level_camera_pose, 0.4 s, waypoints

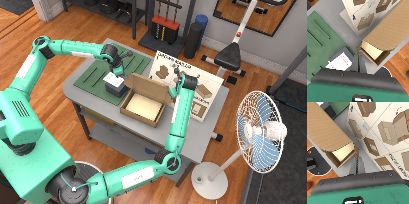R 183 996 711, -19 93 30, 84 0 54, 2. L -91 997 830, 34 94 7, 19 1 -98, 2. Base. Camera 1192, 6 83 55, 100 -7 0
R546749428481593530584500554002 L477749458534594507519501402002 B500500500

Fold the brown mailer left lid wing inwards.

R542749426490593534597501526000 L478749454530594518548501413000
